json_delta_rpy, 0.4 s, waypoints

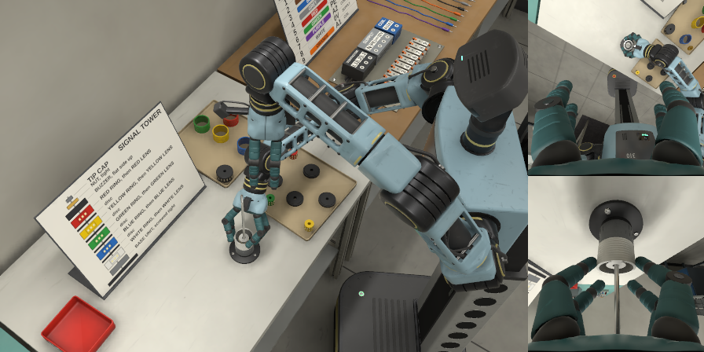R 535 41 80, 18 61 -77, -96 29 0, 49, tips 19 -32 131, 19 33 131, -19 24 130, -19 -24 130. L 469 100 515, 0 0 -100, 0 -100 0, 112, tips 19 66 131, 19 -66 131, -19 -66 131, -19 66 131. Base. Camera 421 740 1331, 5 -58 -81, -100 -9 0

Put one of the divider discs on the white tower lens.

{"right": {"position": {"x": -39.9, "y": -155.7, "z": 11.9}, "rotation": {"roll": 0.0, "pitch": -0.2, "yaw": 15.2}, "grip": 0.53, "thumb": {"thumb_x": 0.0, "thumb_y": -5.6, "thumb_z": 0.0}, "index": {"index_x": 0.0, "index_y": 5.3, "index_z": 0.0}, "middle": {"middle_x": 0.0, "middle_y": 12.5, "middle_z": 1.1}, "ring": {"ring_x": 0.0, "ring_y": -12.5, "ring_z": 1.0}}, "left": {"position": {"x": -0.3, "y": -0.6, "z": 0.2}}}
